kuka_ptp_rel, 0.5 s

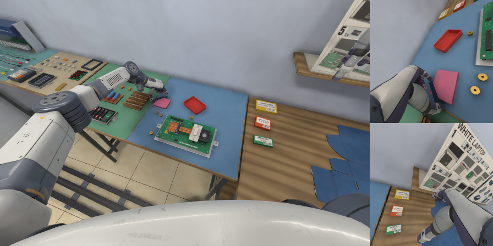R joints 136 82 -100 120 -106 115 -103, 410 -450 366, 0 0 -100, 62 -79 0, 96, tips 15 -12 123, 21 106 124, 4 106 125, -13 107 122, -28 104 102. L joints 76 16 -88 38 117 -54 -61, 713 88 19, 1 -3 -100, -35 94 -3, 46, tips 16 -5 125, 15 -88 126, 6 -44 74, -10 -41 65, -21 -39 58. Torso joints 681. Base. Head -5 54. Camera 123 -6 563, 59 -5 -81, -9 -100 0

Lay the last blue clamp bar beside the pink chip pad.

L: PTP_REL {A1 2.48, A2 2.01, A3 -0.05, A4 4.42, A5 -1.25, A6 -0.92, A7 3.98}
L: GRIP(47.0)
L: SET_thumb({thumb_x -1.0, thumb_y 1.1, thumb_z 0.0})
L: SET_index({index_x 0.0, index_y -1.2, index_z 0.0})
L: SET_ring({ring_x 0.0, ring_y 1.0, ring_z 1.0})
